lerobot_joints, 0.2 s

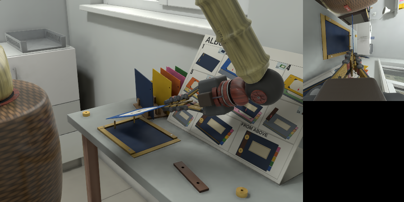R joints 42 48 25 74 35 94 113, 476 -187 107, -16 91 -39, -1 39 92, 1. Torso joints 200. Base. Camera -108 -814 452, 59 72 -37, 77 -63 0
{"j1.pos": 42.0, "j2.pos": 48.4, "j3.pos": 25.0, "j4.pos": 73.7, "j5.pos": 35.0, "j6.pos": 93.6, "j7.pos": 112.6, "grip.pos": 0, "t1.pos": 200.1, "forward.pos": 0.0, "left.pos": 0.0, "turn_left.pos": 0.0}

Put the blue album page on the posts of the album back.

{"j1.pos": 41.6, "j2.pos": 49.0, "j3.pos": 25.2, "j4.pos": 73.5, "j5.pos": 34.6, "j6.pos": 93.0, "j7.pos": 112.6, "grip.pos": 0, "t1.pos": 200.1, "forward.pos": 0.0, "left.pos": 0.0, "turn_left.pos": 0.0}
